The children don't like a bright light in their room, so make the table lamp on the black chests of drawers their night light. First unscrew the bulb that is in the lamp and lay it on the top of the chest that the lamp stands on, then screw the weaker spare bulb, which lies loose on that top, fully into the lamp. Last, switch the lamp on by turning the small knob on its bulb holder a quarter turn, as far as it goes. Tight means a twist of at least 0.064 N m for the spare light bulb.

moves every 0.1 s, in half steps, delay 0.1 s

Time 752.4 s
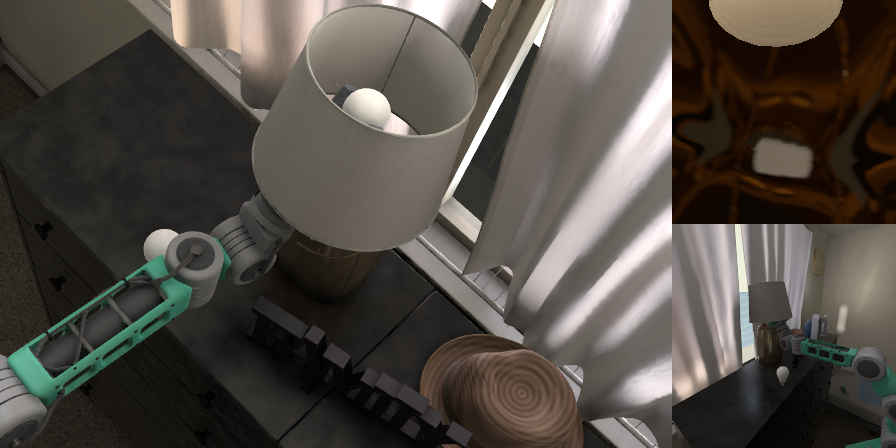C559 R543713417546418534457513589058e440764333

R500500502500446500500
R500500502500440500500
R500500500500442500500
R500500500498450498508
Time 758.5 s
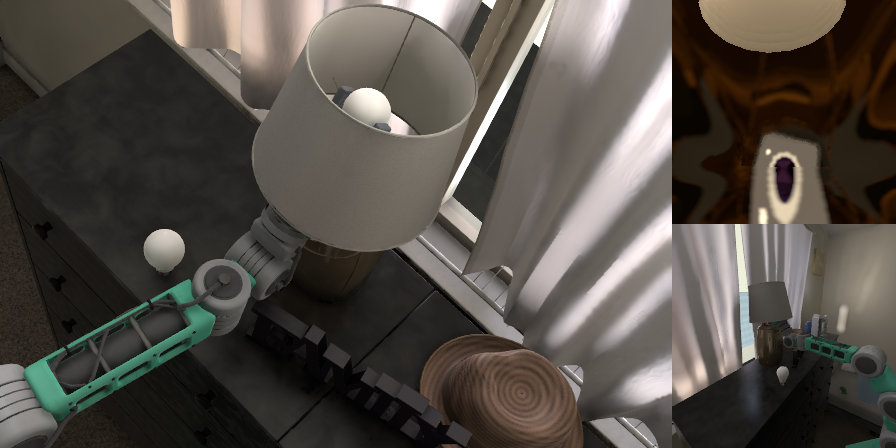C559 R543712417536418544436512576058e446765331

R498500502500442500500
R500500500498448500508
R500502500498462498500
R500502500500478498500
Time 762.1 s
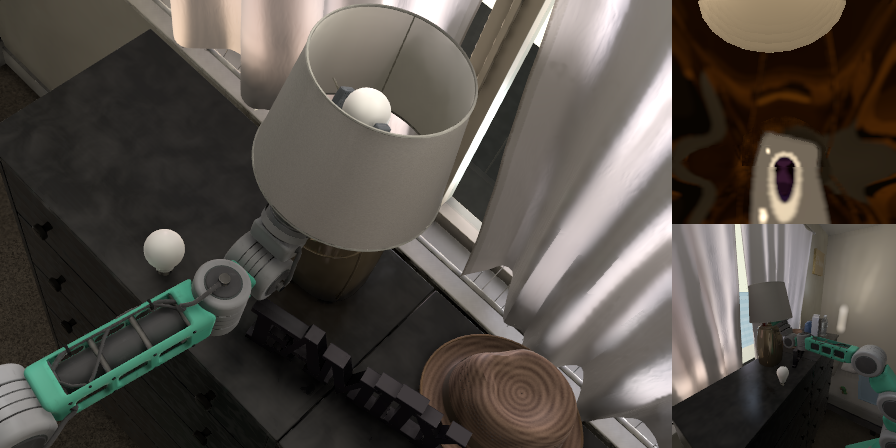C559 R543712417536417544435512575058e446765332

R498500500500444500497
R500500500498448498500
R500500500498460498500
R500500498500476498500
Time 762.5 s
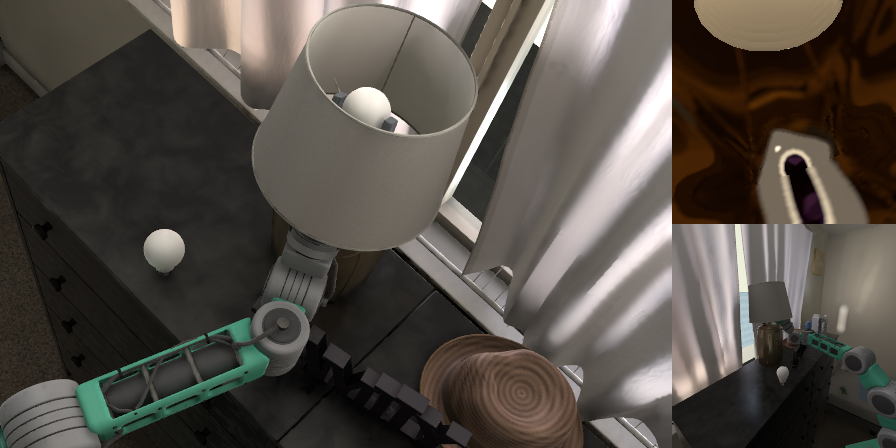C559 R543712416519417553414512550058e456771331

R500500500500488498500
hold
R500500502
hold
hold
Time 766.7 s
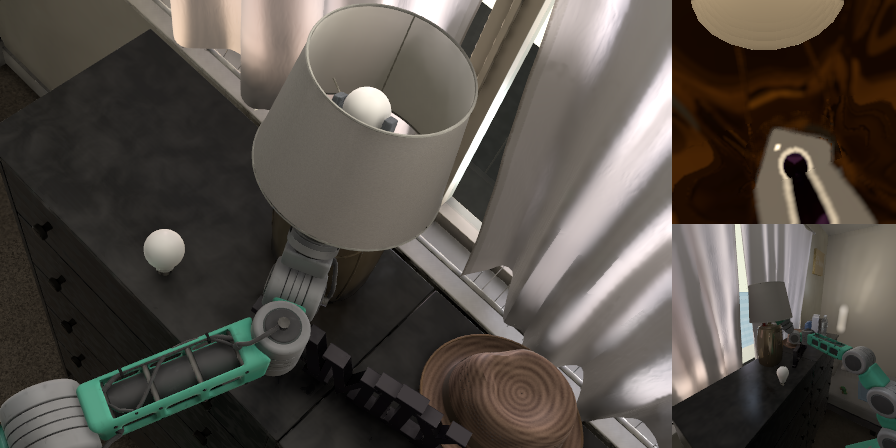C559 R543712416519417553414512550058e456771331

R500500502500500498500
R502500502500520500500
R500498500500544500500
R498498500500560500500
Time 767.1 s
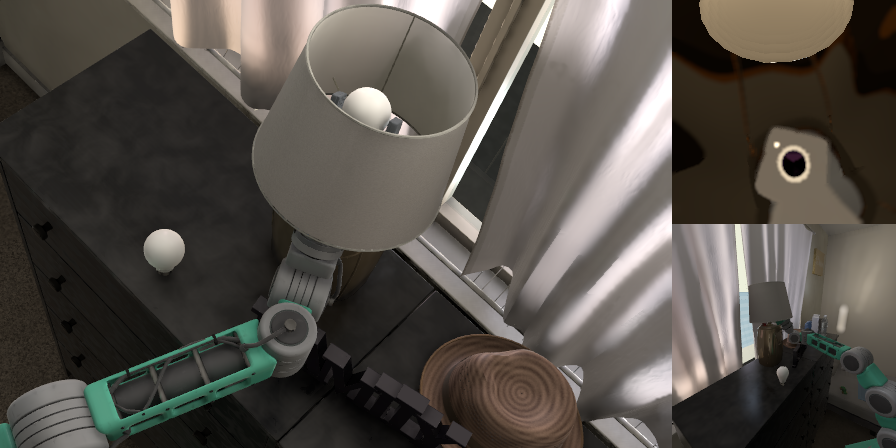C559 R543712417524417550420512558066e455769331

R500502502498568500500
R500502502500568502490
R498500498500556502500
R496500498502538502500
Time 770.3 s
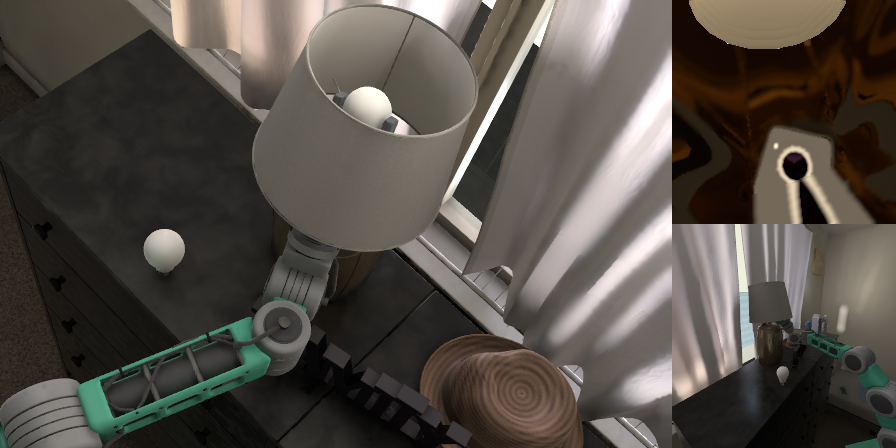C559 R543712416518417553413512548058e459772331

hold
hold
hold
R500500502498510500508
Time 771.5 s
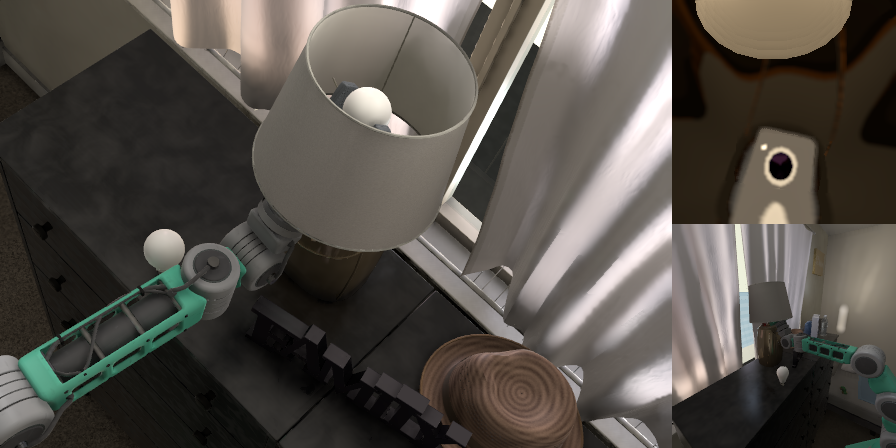C559 R543712417545417533458513590061e441763335

R500502502500492500500
R500502502500470500500
R500502504500456500500
R500502504500446500500
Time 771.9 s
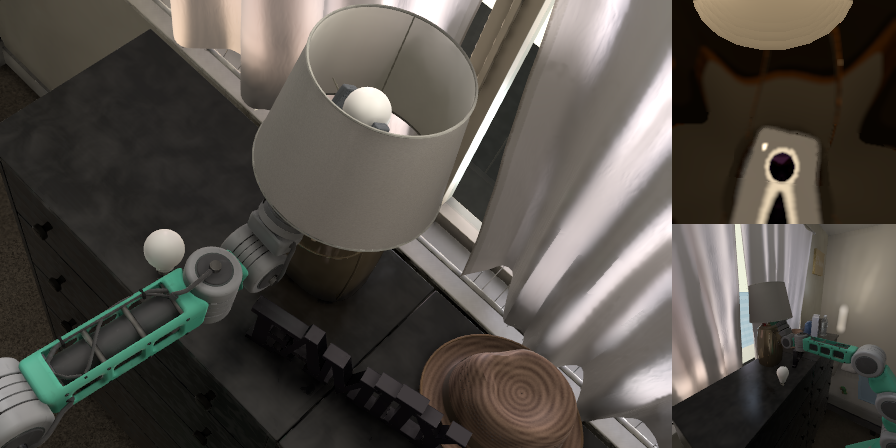C559 R543711417540417538447512584058e442763334

R500502502500442500500
R500502500500442500500
R500502500498448500508
R500502500498462498500
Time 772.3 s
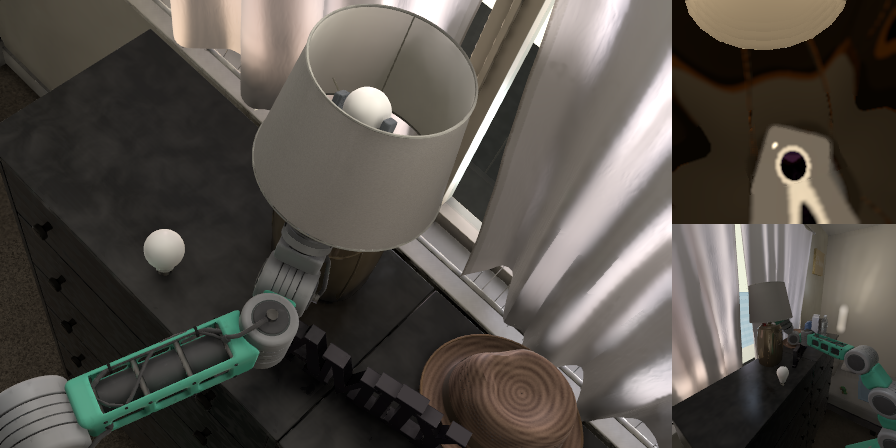C559 R543711416521417552416511553058e457770331

R500502500500478498500
R500502502500498498500
R500502502498520500500
R500498502500544500500
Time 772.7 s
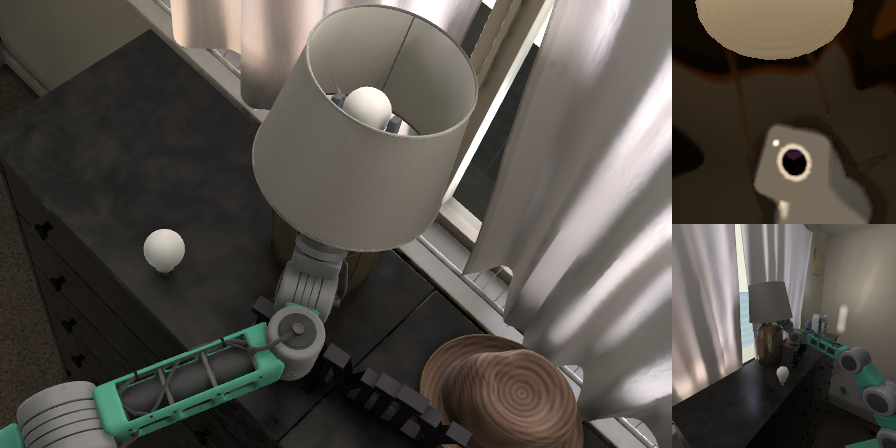C559 R543712417517417553413512548066e460774332

R498496500500562500500
R500500502500570500500
R500502500500568502490
R498500498500554502500
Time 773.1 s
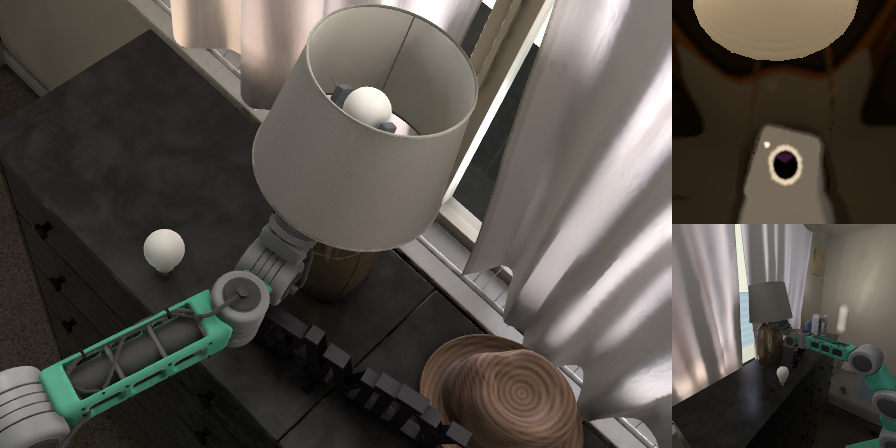C559 R544712417540417539446513583066e444764333

R496498498502536502500
R500498498502512500500
R500500502502492500500
R500500502500472500500
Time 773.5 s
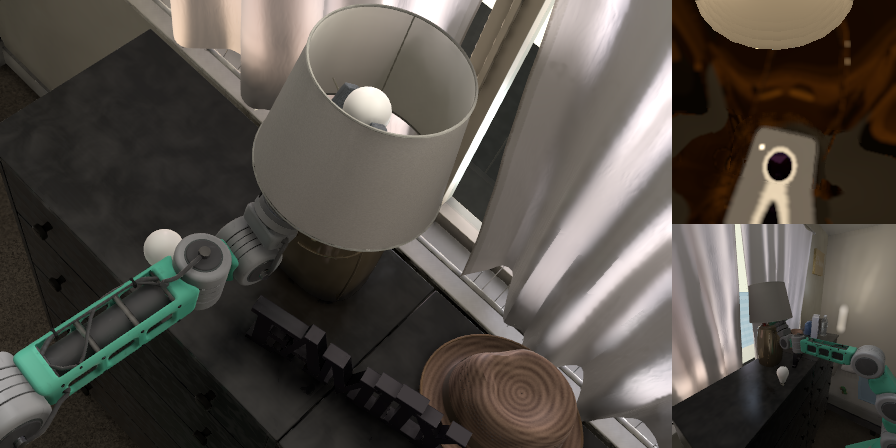C559 R543712417544417533457513590058e441763335

R500500504500456502500
R500500502500446500500
R500500502500442500500
R500500500500442500500
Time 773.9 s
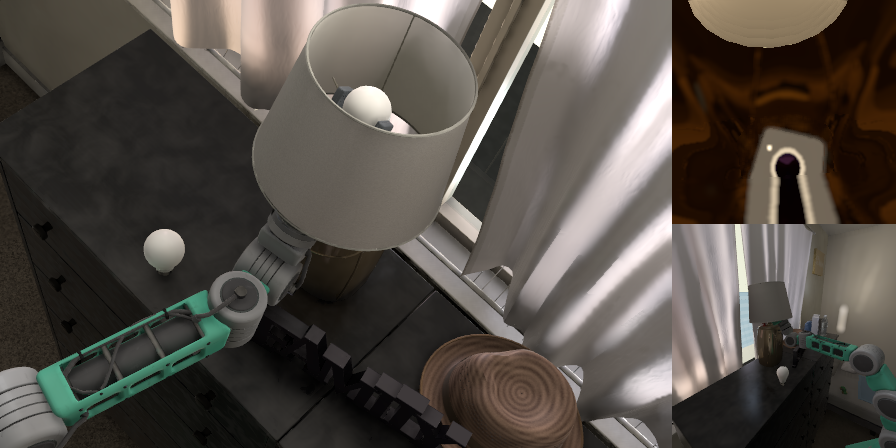C559 R543711417530417546428512568058e449766331

R498500500500448498508
R500500500500462498500
R500500500498476498500
R500502500498498498500
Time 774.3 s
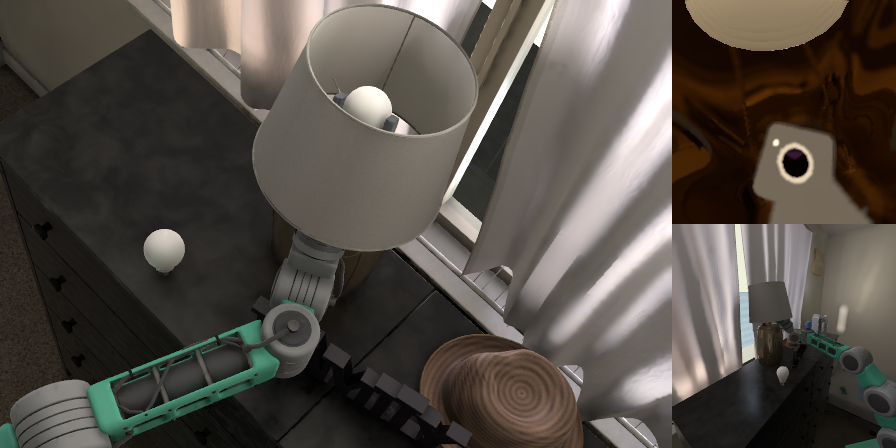C559 R543711416516417553411512545061e460773332

R502500502500520500500
R498498502500544500500
R498498502500560500500
R500500502500568500500
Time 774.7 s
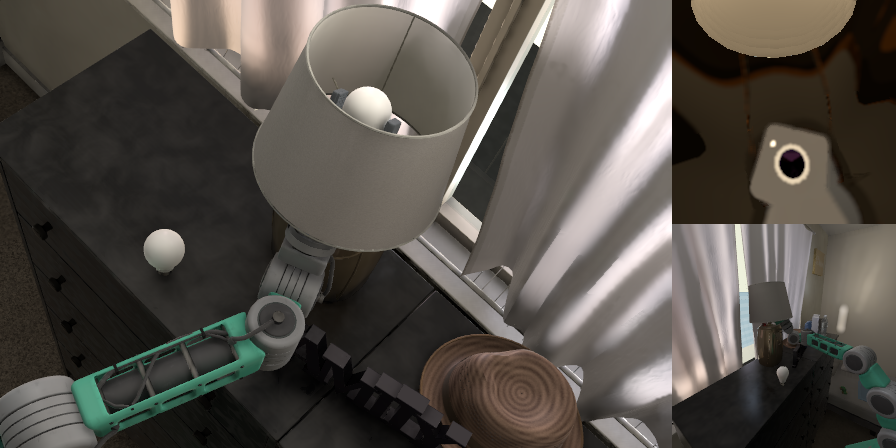C559 R543711417529417547427512567066e451767332

R500500500500566500490
R498500498500554502500
R498500496502538502500
R500500498502516502500
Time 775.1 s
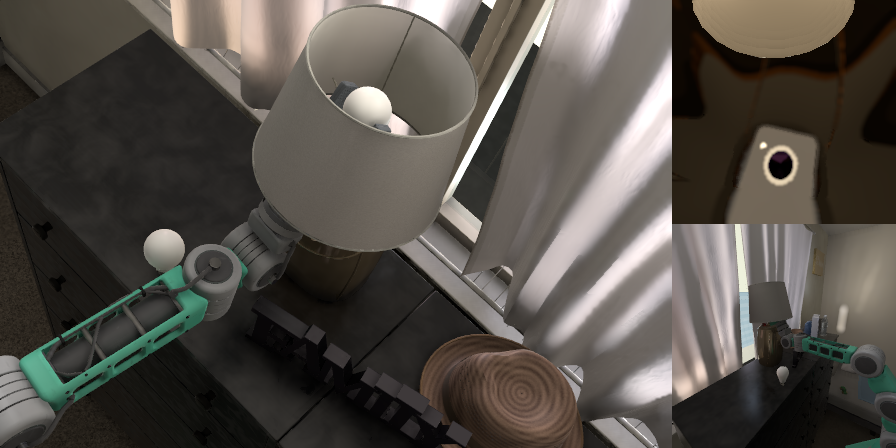C559 R543712417544417533457513590066e441763335

R498500502502494500500
R498498502500472500500
R500500502498456500500
R500500502500446500500
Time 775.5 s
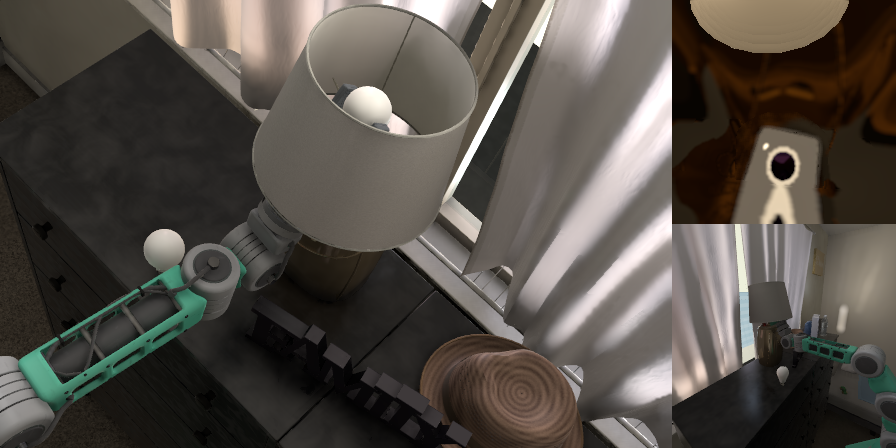C559 R543712417539417539444512582058e444763333

R498500502500442498500
R498500502500444498500
R500500500498448498508
R500500500498460498500
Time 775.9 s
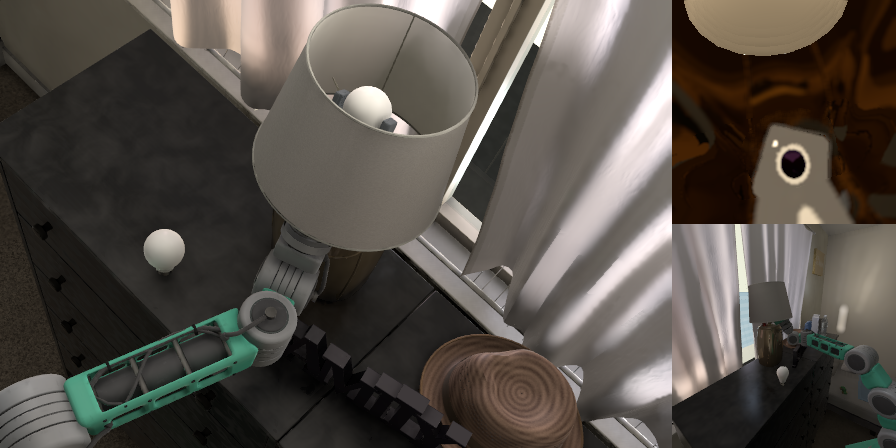C559 R543711417521417551417511554058e456770331

R500500498498474498500
R500500500500496498500
R500500502500518500500
R498498502500542500500
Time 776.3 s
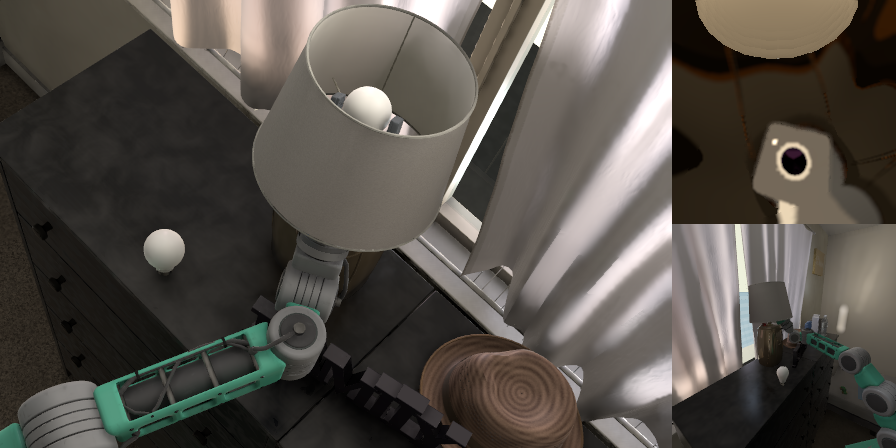C559 R544712417517416552413512547066e461774332

R498498500500560500500
R500502502500568500500
R500502502500568502490
R500500500500556502500
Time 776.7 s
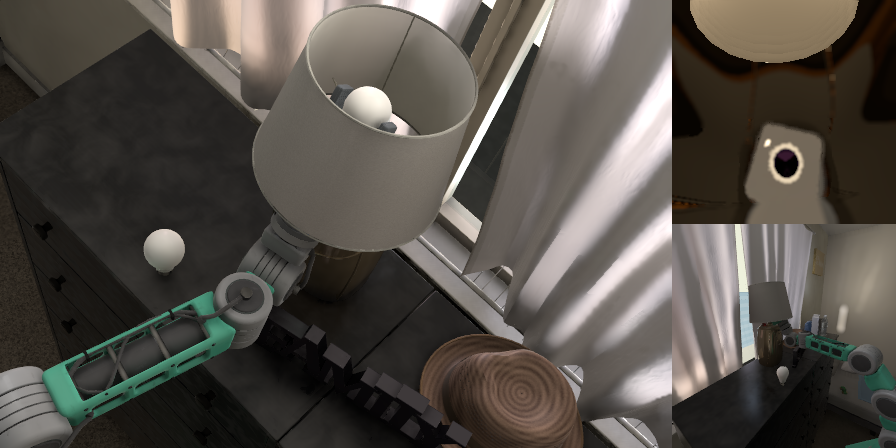C559 R543712417539416539444513582066e444764333

R498498498500540502500
R502502498500518502500
R500500500502494500500
R500500502502474500500
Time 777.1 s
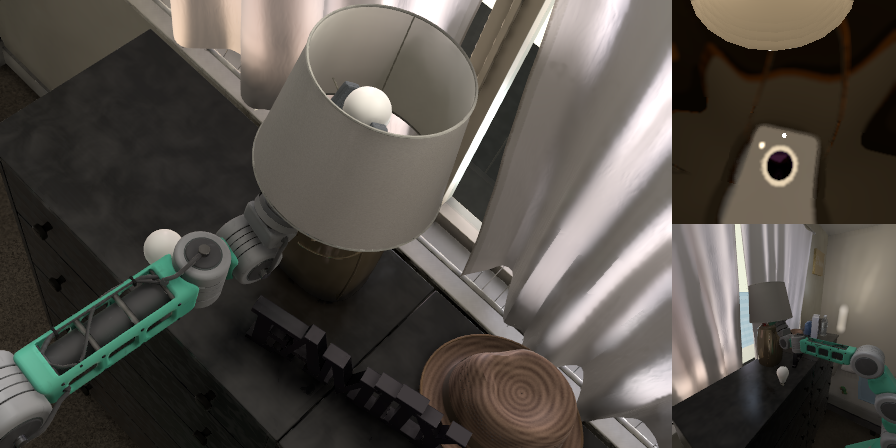C559 R543711417545417533458513590058e441763336

R500500504500460500500
R500502502500448500500
R498502502500442500500
R498500502500442500500
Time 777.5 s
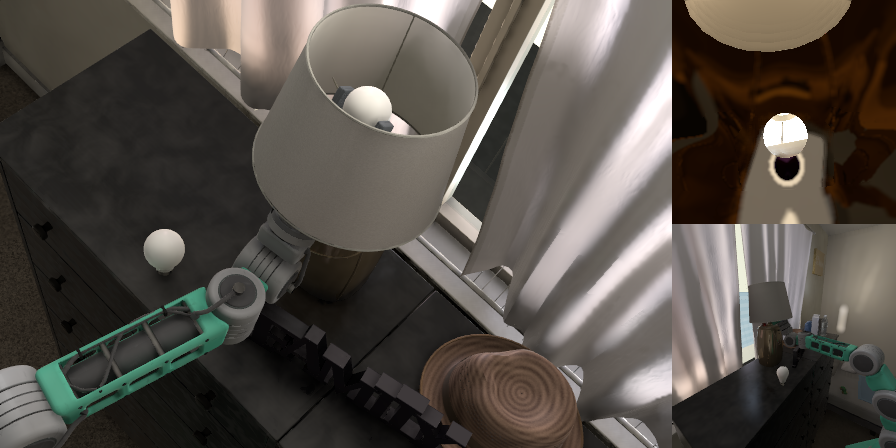C559 R543711417531416545429511570058e449765332

R500500500498446498500
R500502500498458498500
R500502500500472498500
R500502500500484500500
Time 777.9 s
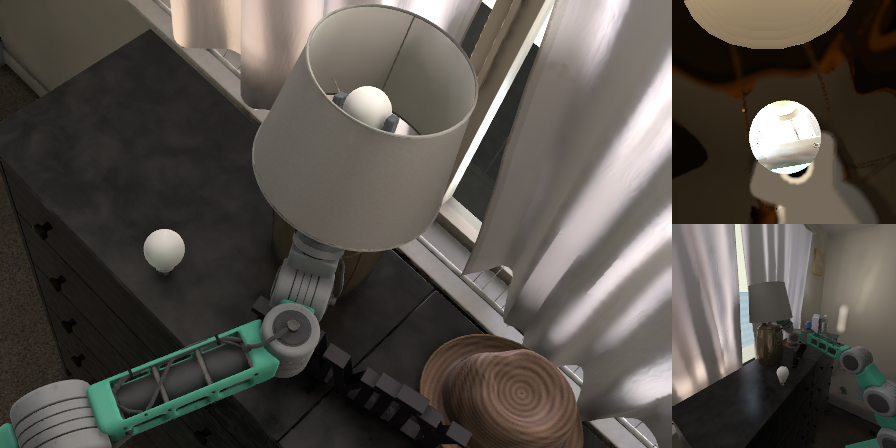C559 R543711416516416553412512545058e461774332

hold
hold
R500502502500512500508
R500502502500526500500
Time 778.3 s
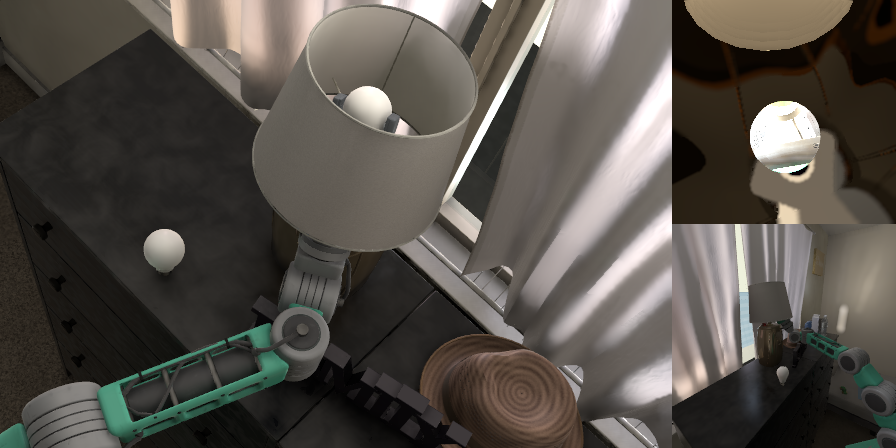C559 R543711416514416553411512543058e462775332

R502502504498546500500
R502502504498560500500
R498498502500568500500
R498500500500568500490
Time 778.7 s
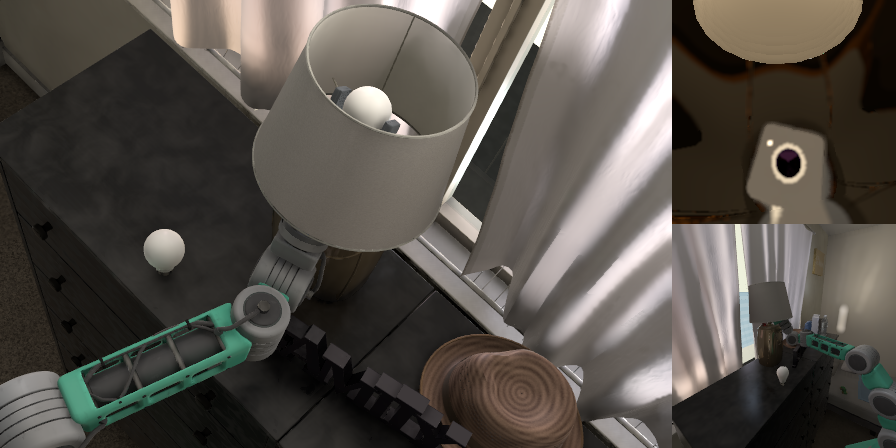C559 R543711417531417545431513571066e451767332

R498500498500554502500
R498500496502538502500
R498498498502516502500
R498500502502494500500
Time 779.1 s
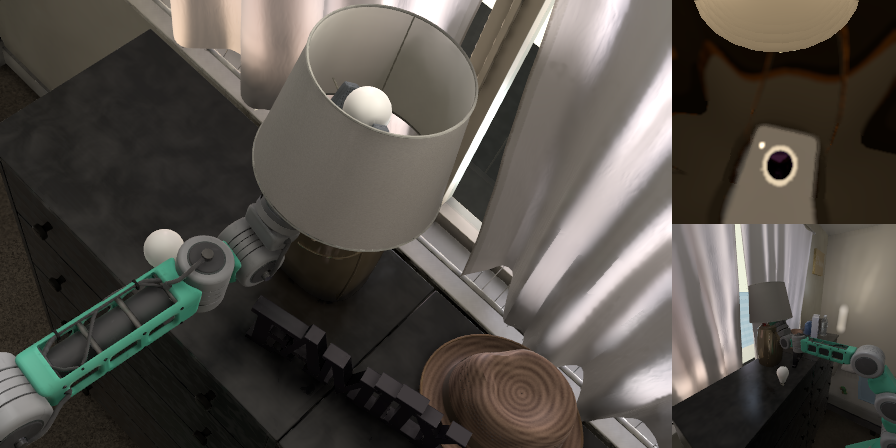C559 R543711417545417533458513590058e441763335

R500500502502472500500
R500500504500458500500
R500500502500448500500
R498500502500442500500
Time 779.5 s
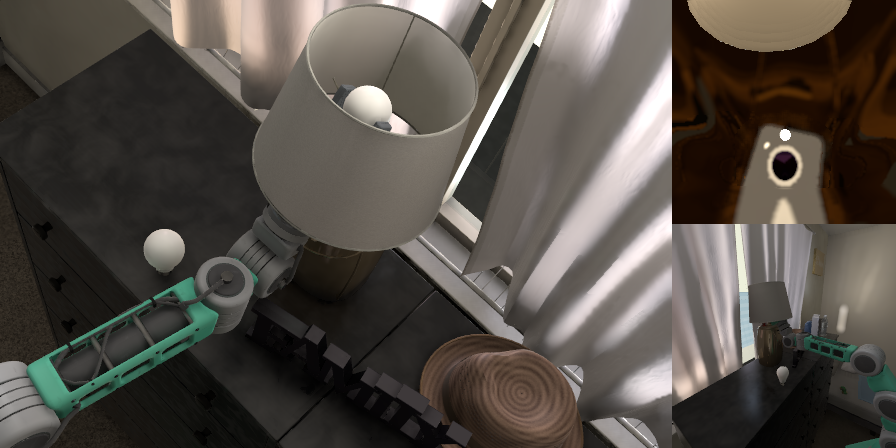C559 R543711417535417543436512576058e446764332

R500500500500442498500
R500500500500448498508
R500500500498460498500
R500500500498476498500
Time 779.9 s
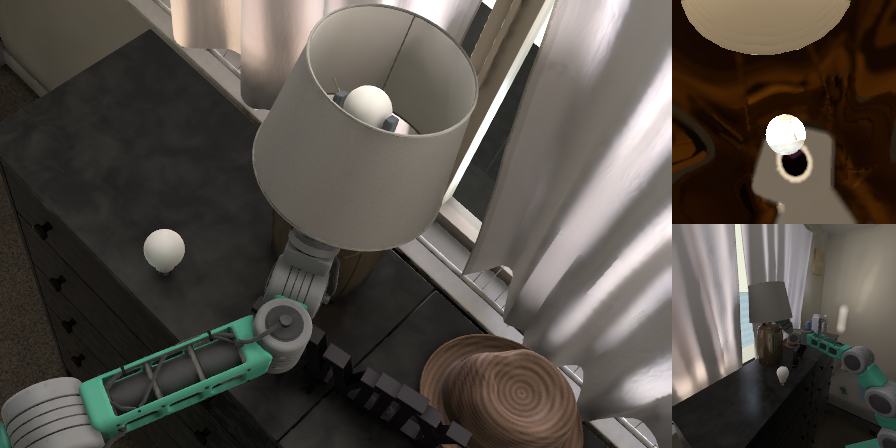C559 R543711416517416552413512548058e459772332

R500500500500498498500
R500500502500518500500
R500498502500542500500
R500498500500560500500
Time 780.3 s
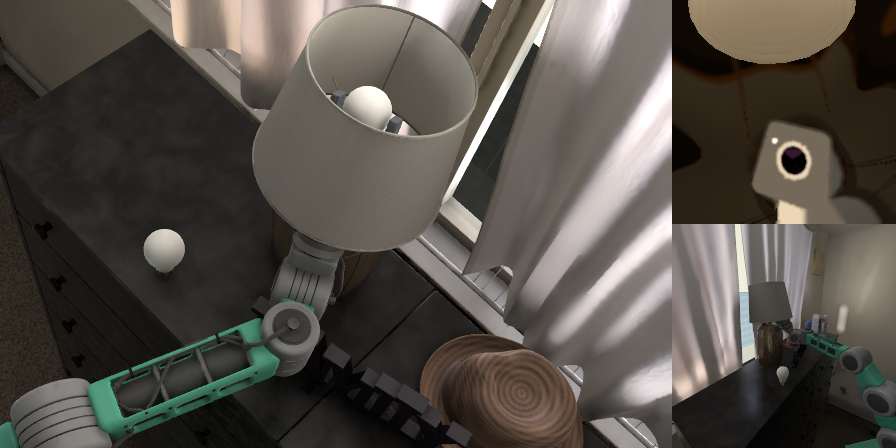C559 R543711417523416550419512557066e456770332

R500500502498568500500
R498502502500568500490
R498500498500556502500
R498500498500540502500
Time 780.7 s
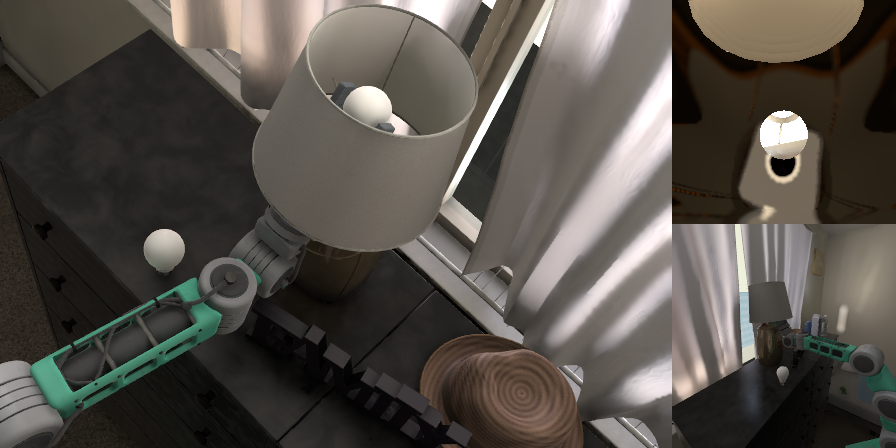C559 R543711417541416536452513586066e443763334

R500498496502518502500
R500500502502496500500
R500500502502474500500
R500500504500458500500
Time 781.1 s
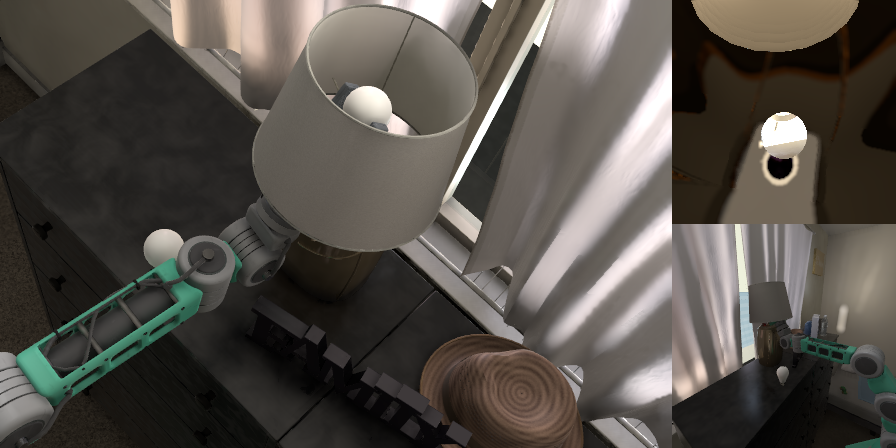C559 R543711417542416535452512587058e442763334

R500500502500448500500
R498500502500442500500
R498500500500442500500
R500500500500448498508
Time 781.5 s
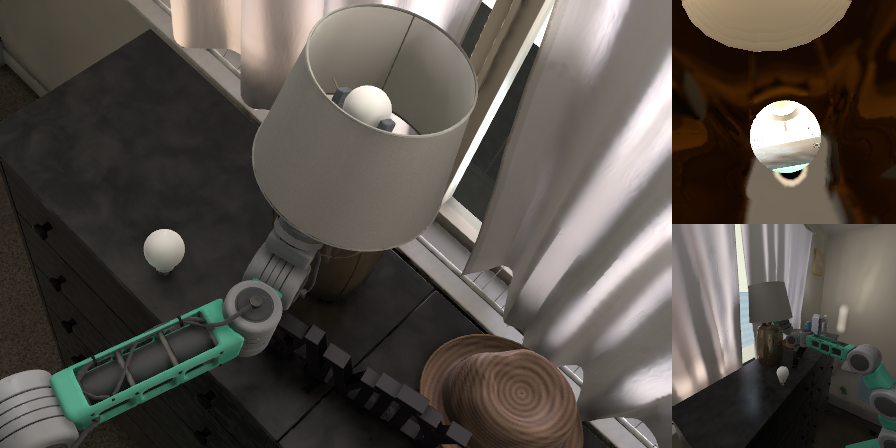C559 R543711416526416548422511562058e453768331

R500500500500458498500
R500500500498472498500
R500500500498494500500
R500500500500516500500
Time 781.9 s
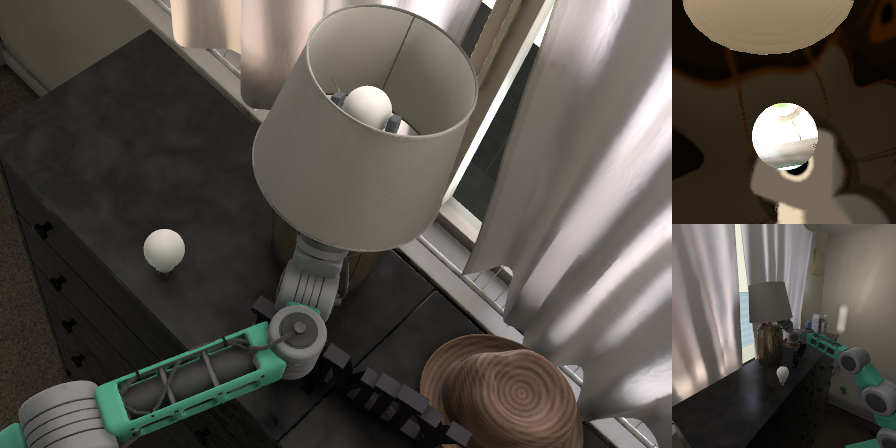C559 R543711416515416553411512544066e461774332

R498498502500540500500
R500500502500558500500
R500500502500568500500
R500500500500568500490
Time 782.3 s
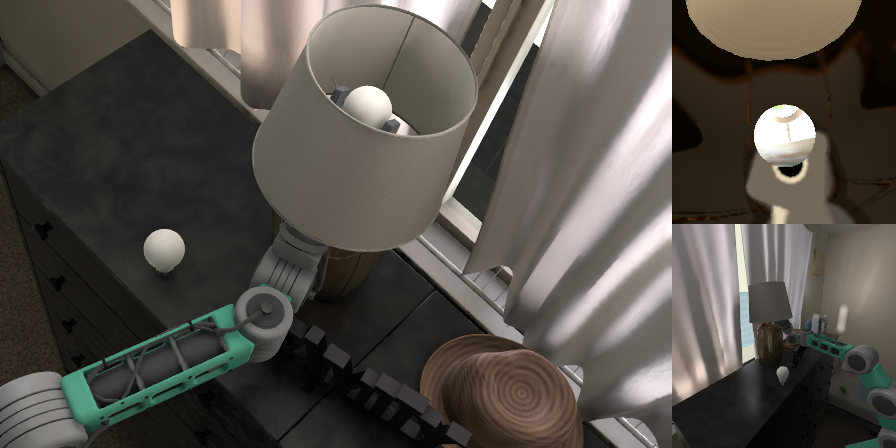C559 R543711417530416546429512570066e452767332

R498500498500556502500
R498500498500542502500
hold
R500500500502498500500
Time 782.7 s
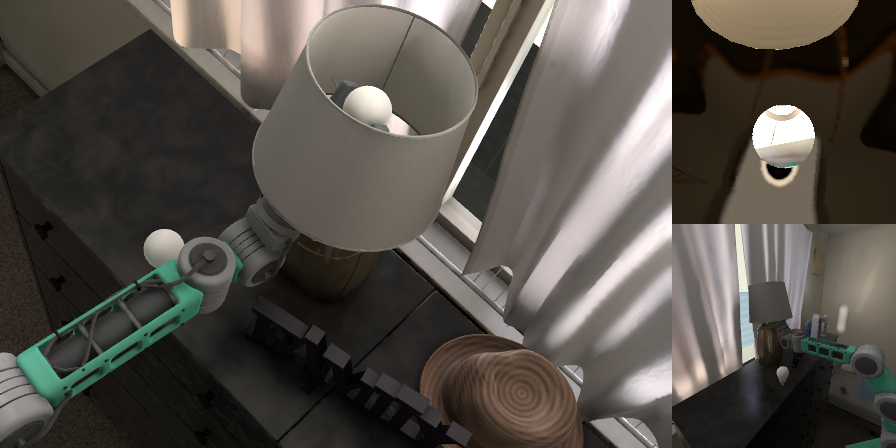C559 R543711417544416532459513590058e441763335

R502502502502476500500
R502502504500460500500
R500502504500450502500
R500502502500442500500
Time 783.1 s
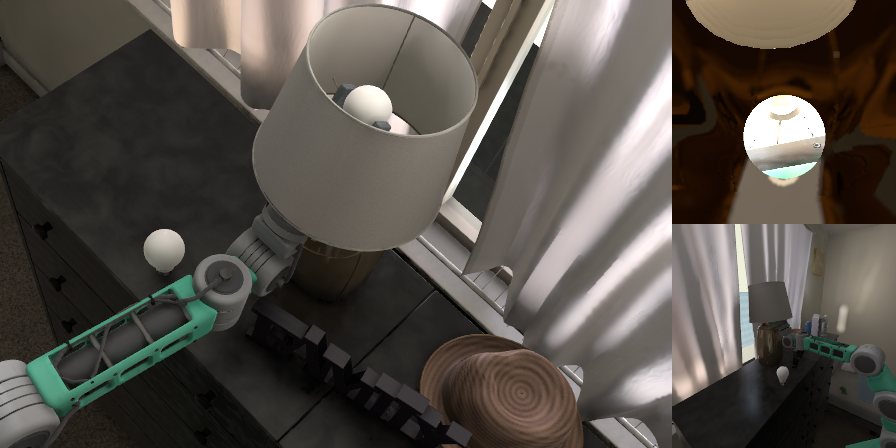C559 R543711417537416540442512580058e444763333

R500502502500442500500
R502502500500444500508
R500502500498456498500
R502502500498472498500
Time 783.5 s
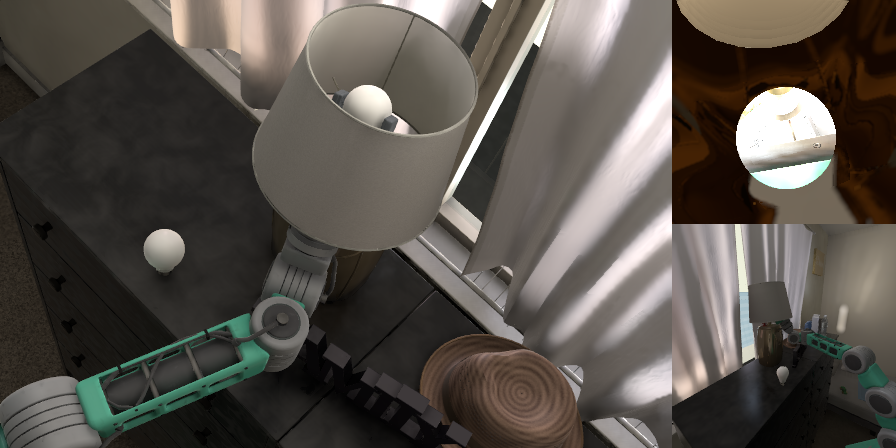C559 R543711416518416551413512549058e459772332

R502502502500492500500
R500500502500514500500
R498498500500538500500
R498498500500556500500
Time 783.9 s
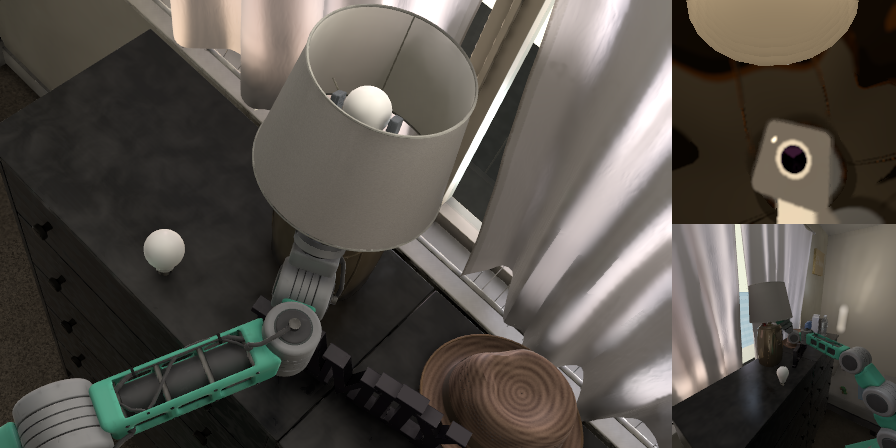C559 R543711416522416550418512556066e456770332

R500502502500566500500
R502502502500568500490
R500500500500558502500
R498498498500544502500
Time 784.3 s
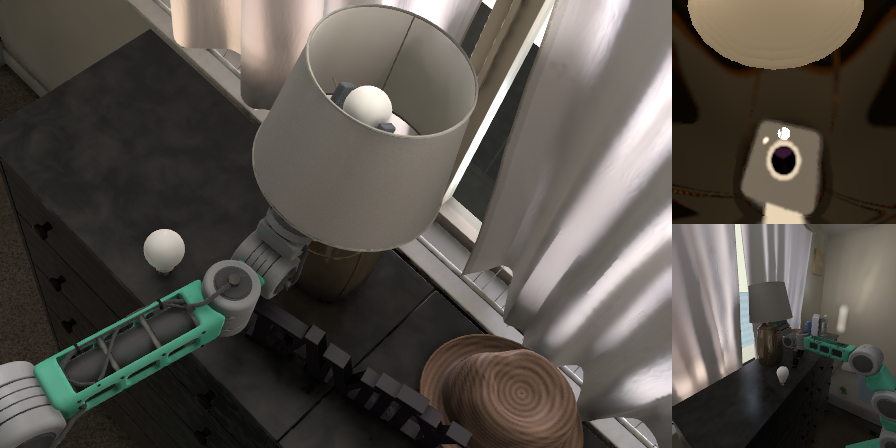C559 R543711417541416536450513586062e443763334

hold
R498498500502500500500
R496500502502478500500
R496500502500462500500
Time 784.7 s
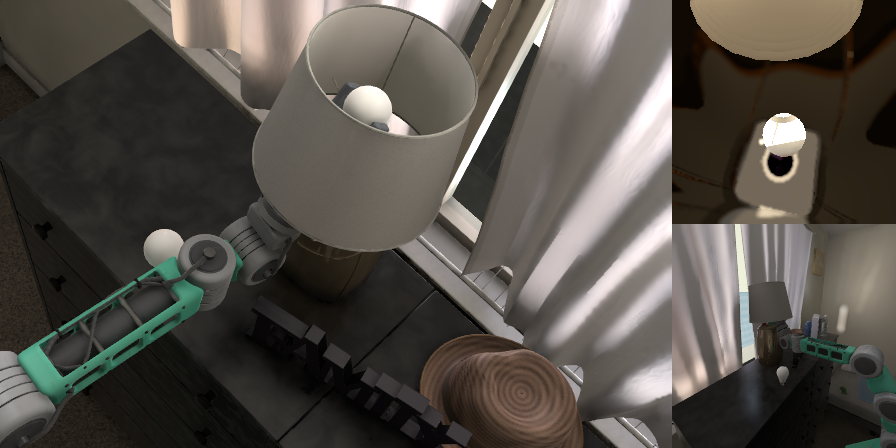C559 R543711417542416535453512587058e442763335

R498500502500450500500
R498500500500442500500
R498500500500442500500
R498498500500444498500
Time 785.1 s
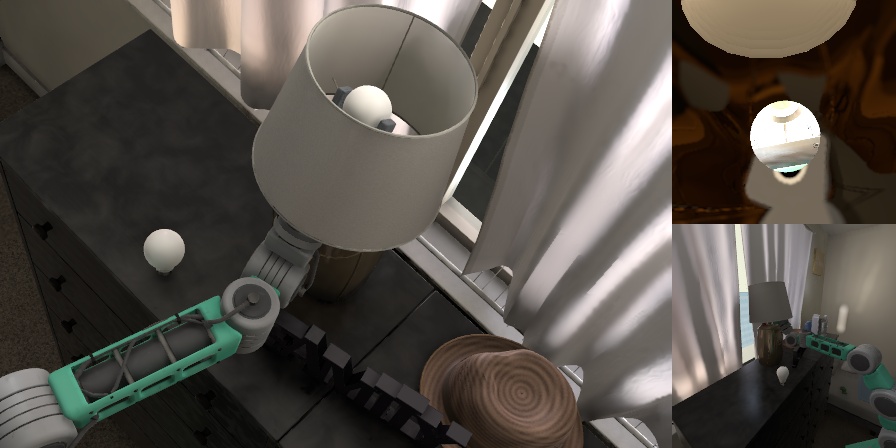C559 R543711417527416548423511563058e452767332

R498500498500456498500
R500500498500470498500
R498500498498484498500
hold
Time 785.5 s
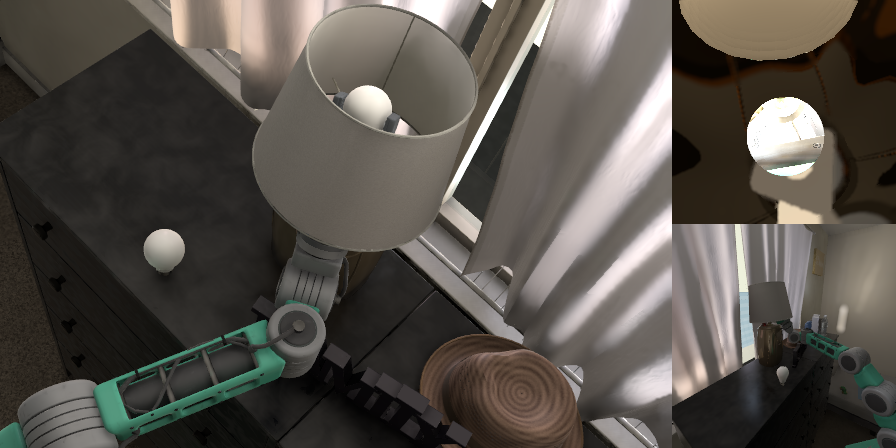C559 R543711417515416552411512544058e461774332

R498500500500498500500
hold
hold
R498500500500502500508
R498500500500512500500
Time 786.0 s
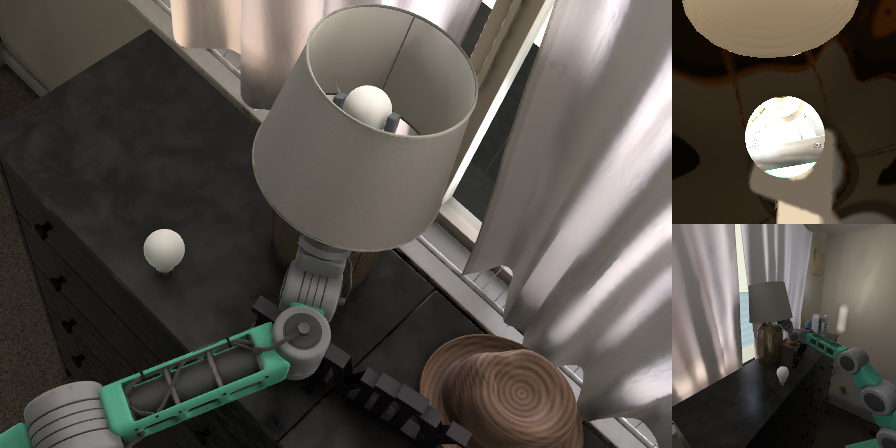C559 R543711417514416553410512542058e462775332

R498500500500526500500
R500500500500546500500
R500500500500560500500
R498500502500568500500
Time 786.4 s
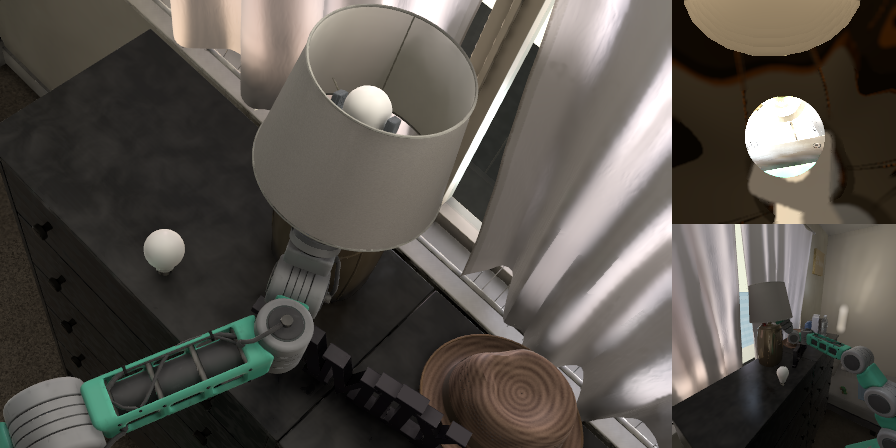C559 R543711416523416549419512558066e455769332

R500502500500566500490
R500500498500556502500
R498500498500540502500
R498500498502516502500
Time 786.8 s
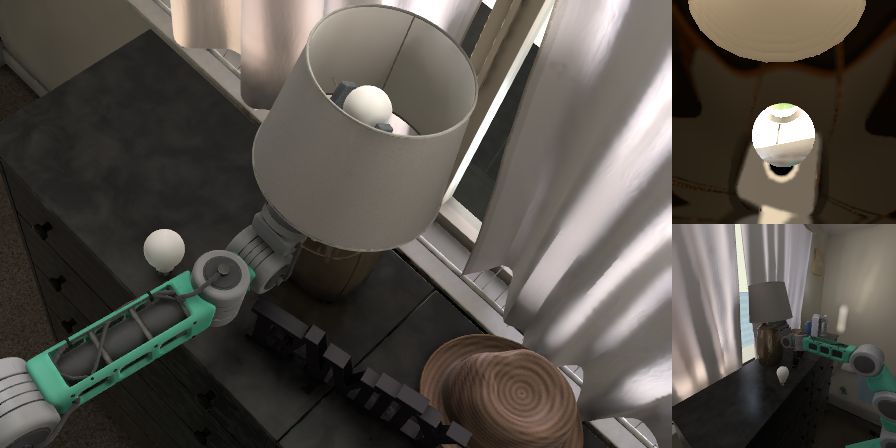C559 R543711417543416534455513588065e442763335

R500500502502494500500
R500502502502472500500
R500502504500458500500
R500502502500446500500
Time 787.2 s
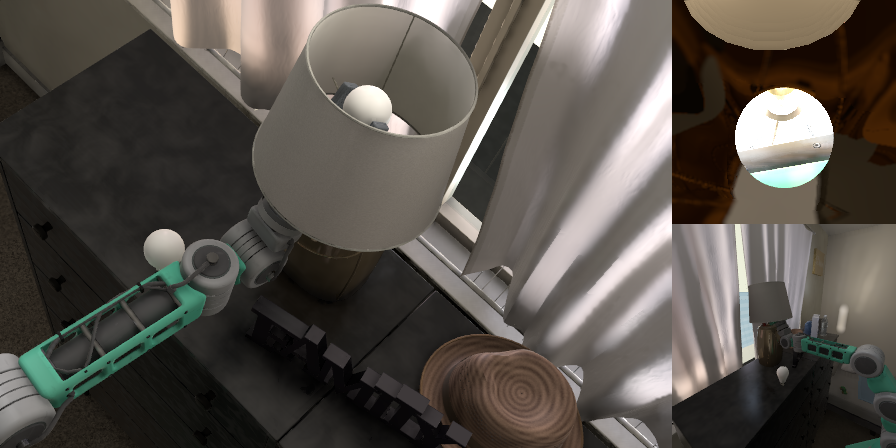C559 R543711417540416537447512584058e444763333

R500502502500442500500
R500502502500444500500
R500502502498448500508
R500502500498460498500
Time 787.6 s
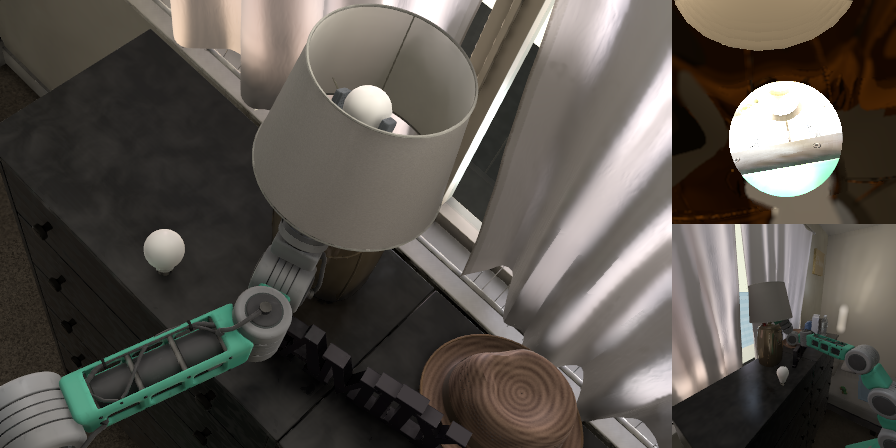C559 R543711416523416549419511557058e457770332

R500502500500474498500
R500502502500496500500
R500498500500518500500
R498496500500542498500
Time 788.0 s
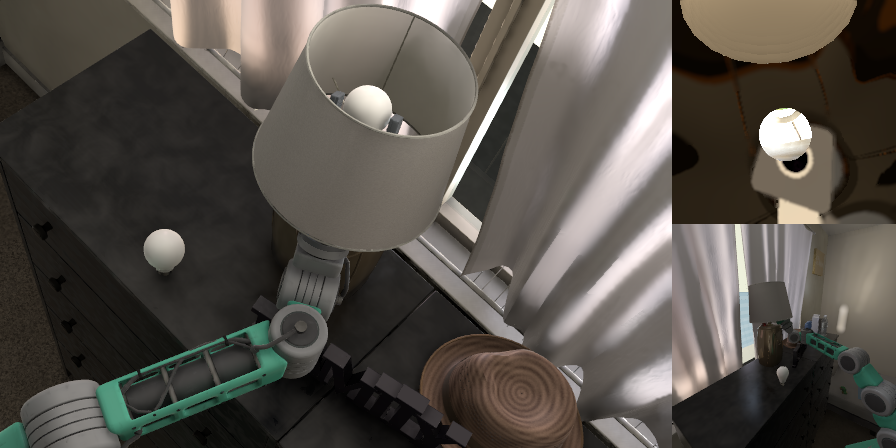C559 R543711417517416552412511547066e459772332

R500500502498560500500
R500502502500568502500
R498500500500568500490
R500500500500556500500
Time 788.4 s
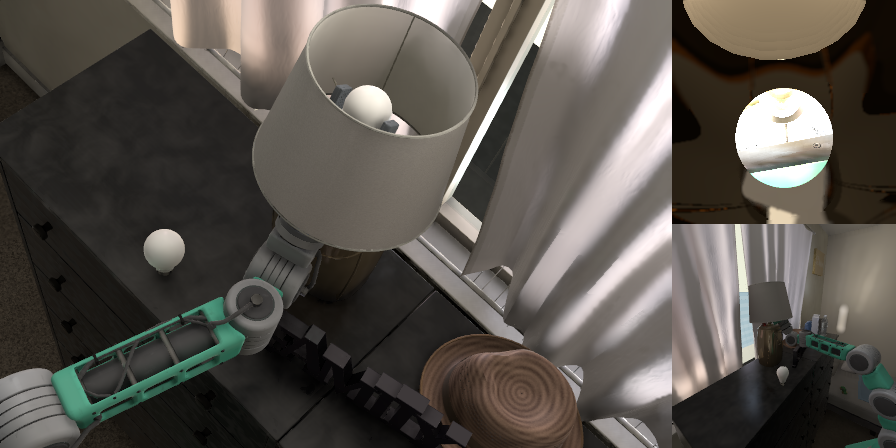C559 R543711417536416541439512579066e445764333

R500500498500540502500
R498500498502516502500
R496500500502494500500
R498500502502474500500
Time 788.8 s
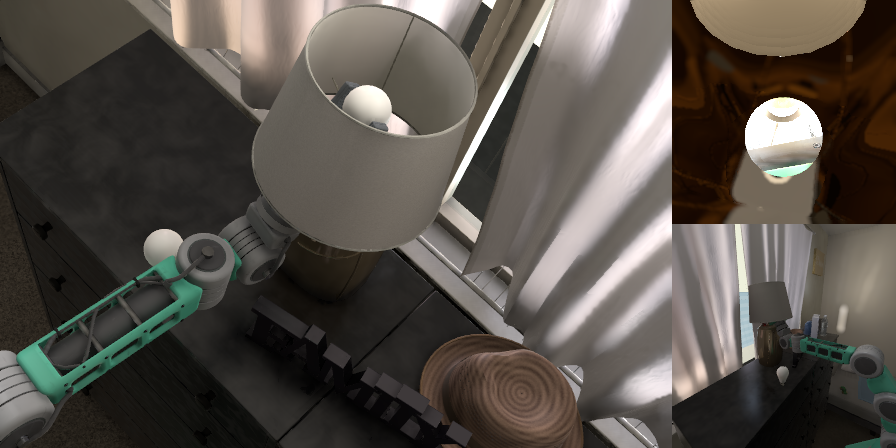C559 R543711417544416533457513590058e442763335

R498500502500460500500
R498500502500448500500
R498500500500442500500
R498500500500442500500
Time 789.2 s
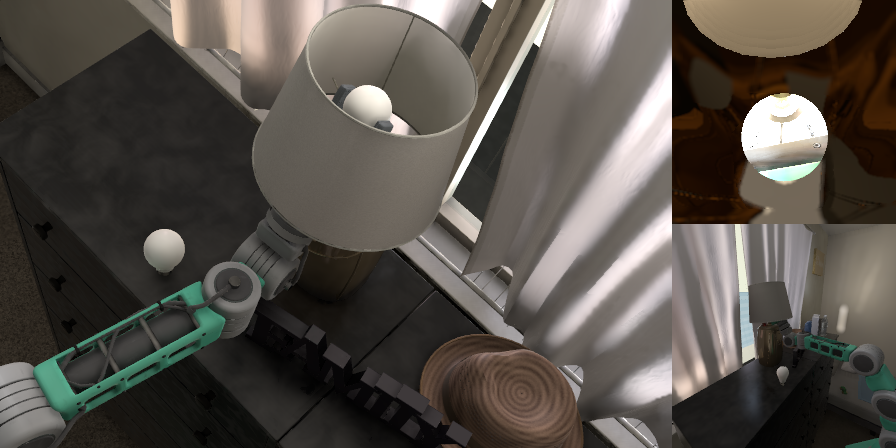C559 R543711417532416544432512573058e450766332

R498500500500448498508
R498500498500458498500
R498500498500472498500
R500500498500496500500
